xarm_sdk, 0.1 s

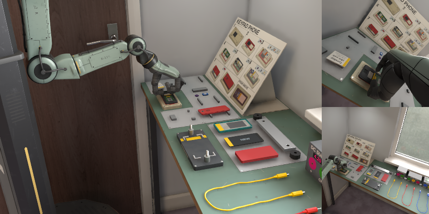R 477 -125 24, 0 0 -100, 90 -44 0, 17, tips 22 31 129, 23 81 131, 7 53 90, -13 48 80. Camera -404 -1189 667, 55 70 -45, 77 -64 -4
arm.set_servo_cartesian([477.4, -124.8, 24.0, 179.9, 0.0, 63.7])
arm.set_gripper_position(123)
arm.move_thumb(22.5, 31.2, 128.6)
arm.move_index(23.0, 81.4, 130.6)
arm.move_middle(7.5, 52.7, 89.9)
arm.move_ring(-13.2, 48.1, 80.0)

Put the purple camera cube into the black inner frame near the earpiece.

arm.set_servo_cartesian([480.4, -126.8, 31.9, 179.9, 0.0, 64.2])
arm.set_gripper_position(75)
arm.move_thumb(22.5, 37.3, 128.6)
arm.move_index(23.8, 76.9, 130.7)
arm.move_middle(7.4, 52.7, 90.0)
arm.move_ring(-13.2, 48.3, 79.2)
